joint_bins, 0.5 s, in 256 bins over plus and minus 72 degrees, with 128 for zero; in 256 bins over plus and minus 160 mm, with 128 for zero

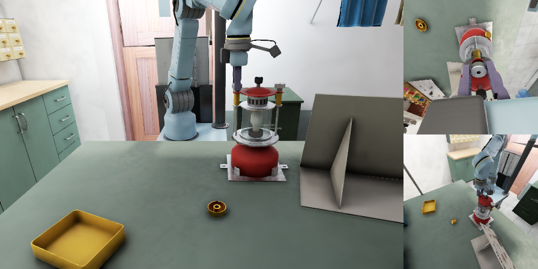R joints -30 18 -3 84 -27 93 85, 493 228 256, 0 1 -100, -100 -7 0, 26. Torso joints 391. Base. Camera 1184 180 405, -92 -7 -39, -6 100 -3

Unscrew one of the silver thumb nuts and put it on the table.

138 128 145 128 122 128 33 60 128 128 128 128
